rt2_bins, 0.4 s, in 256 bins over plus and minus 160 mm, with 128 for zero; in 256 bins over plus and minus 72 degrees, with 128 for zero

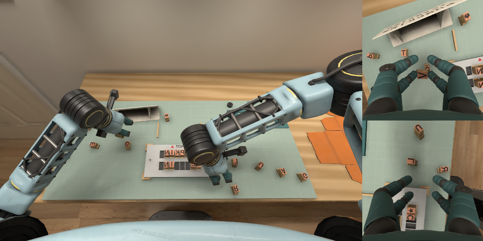R 289 -129 888, 5 -42 -91, -100 -10 -1, 37, tips 19 -27 131, 19 27 131, -19 27 131, -19 -27 131. L 419 211 922, 34 -1 -94, -23 -97 -7, 16, tips 19 16 131, 19 -16 131, -19 -17 131, -19 17 131. Base. Head 0 57. Camera 123 1 1429, 54 0 -84, 0 -100 0

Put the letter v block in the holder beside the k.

0 108 101 128 129 128 131 170 128 128 128 128 128 128 128 128 128 128 128 128 84 36 123 133 132 59 219 128 128 128 128 128 128 128 128 128 128 127 128 128 128 128 128 128
